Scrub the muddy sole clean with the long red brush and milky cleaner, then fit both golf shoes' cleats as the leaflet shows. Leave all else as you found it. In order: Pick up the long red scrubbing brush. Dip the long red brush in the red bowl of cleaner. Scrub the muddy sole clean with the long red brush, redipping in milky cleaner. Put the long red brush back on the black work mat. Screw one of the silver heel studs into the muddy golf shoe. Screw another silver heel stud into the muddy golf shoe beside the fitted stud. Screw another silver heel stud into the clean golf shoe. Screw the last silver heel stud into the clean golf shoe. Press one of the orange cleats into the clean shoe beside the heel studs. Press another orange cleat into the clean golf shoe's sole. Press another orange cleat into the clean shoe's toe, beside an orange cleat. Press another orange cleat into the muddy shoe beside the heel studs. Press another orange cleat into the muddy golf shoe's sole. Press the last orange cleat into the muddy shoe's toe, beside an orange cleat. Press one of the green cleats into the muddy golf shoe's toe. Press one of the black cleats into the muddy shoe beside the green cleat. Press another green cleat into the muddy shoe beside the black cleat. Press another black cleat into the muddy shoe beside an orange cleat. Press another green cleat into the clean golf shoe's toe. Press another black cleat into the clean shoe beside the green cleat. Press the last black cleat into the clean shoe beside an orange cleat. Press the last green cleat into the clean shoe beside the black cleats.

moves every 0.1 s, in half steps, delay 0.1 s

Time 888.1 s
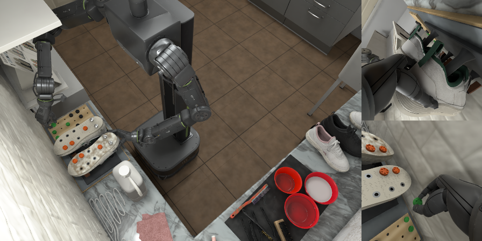C561 R355763386503600503462504408008t513525605i513554605m506537553r492535548l482535543e352698479 L414786376425493434566499425068t513507604i517429606m504424606r490423603l478422590e523746403

R586506389502494498500e532516383
R586510389502494498500
R586510391502494498500
R586510389500494498500
R586512389500494498500
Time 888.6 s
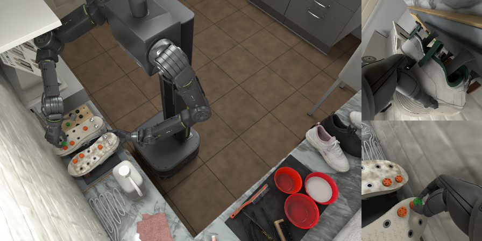C561 R372765363505600505466507406008t513525605i513554605m506538552r492536547l481535543e361702454 L415786376425493434566499425068t513507604i518429606m504424606r490423603l477422590e524746403

R586512389500494498500
R578510399e586506397
R567508415500496500500
R548504440
hold
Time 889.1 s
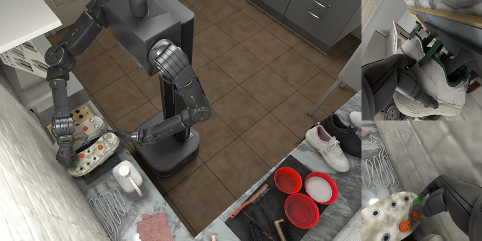C561 R388767342506600507470509405008t513525605i513554605m506538552r492536547l481535543e378703434 L415786376425493435566499425068t513507604i518429606m504424606r490423603l477421590e523746403

R510500490498500500500
hold
hold
hold
R502516504502500500500
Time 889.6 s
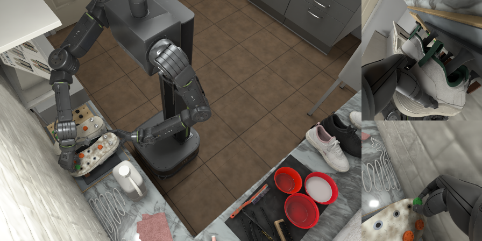C561 R389768341506600506470508405008t513525605i513554605m506538552r492536547l481535543e379703432 L415786376425493435566499425068t513507604i518429606m504424606r490423603l477421590e523746403

R502532506
R502540508504500498500
R502536506
R502526506
R500516504
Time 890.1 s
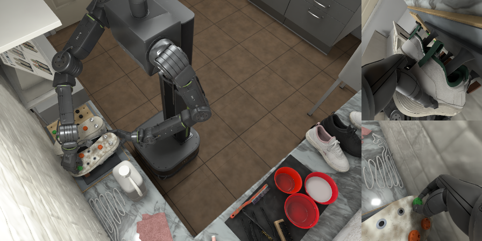C561 R389775341507599509470510405008t513525605i513554605m506538552r492536547l481535543e383707431 L415786376425493435566499425068t513507604i518429606m504424606r490423603l477421590e523746403

R500508504
hold
hold
R500498502t501510497i501490497
Rt500503499i500497499
Rt500499500i500501500
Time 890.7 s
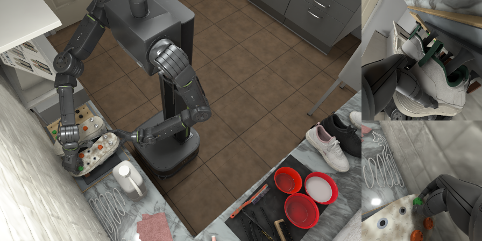C561 R389775341507599508470510405008t514524605i513553605m506538552r492536547l481535543e383707431 L415786376425493435566499425068t513507604i518429606m504424606r490423603l477421590e523746403

Rt500499500
R500498504t500499500i500502500
R500494504t500498500i500503500
R500482502t500494500i500506500m500500502r500500501l500499501
R500468504m500499505r500499504l501498504
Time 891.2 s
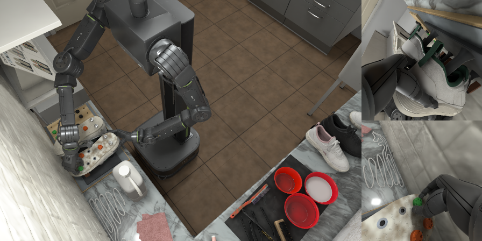C561 R389775341507599508470510405014t513521605i513557605m506538553r492536547l481535543e383707432 L415786376425493435566499425068t513507604i518429606m504424606r490423603l477421590e523746403

R503468520t499497500r500499503l500499503
R507476538m499500505r500499506l501499505
R509494536m499500505e469496525
R505508524r500499504
R502518512500500500500m500499503r500500502l500499502
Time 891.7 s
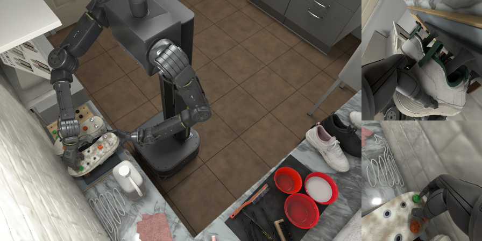C561 R390771346507599508470510405018t513518605i513561605m505537560r492534554l482533549e377706436 L415786376425493435566499425068t513507604i518429606m504424606r490423603l477421590e523746403

R502522506l500500501
R504524504m500500501l500500501
R502530506m500500501
R500528508
R498526508i499499501
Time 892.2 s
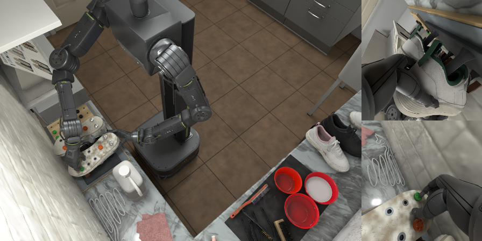C561 R391773346507600506470508405018t513518605i513561605m505536562r492534555l482533550e378707436 L415786376425493434566500425068t515507604i517429606m503424606r489423603l477422591e523746403

hold
Lt494468502i500518498l501499500
hold
hold
R494498508 Lt493469501m502513497l499501500
R489476514 Ll499505502
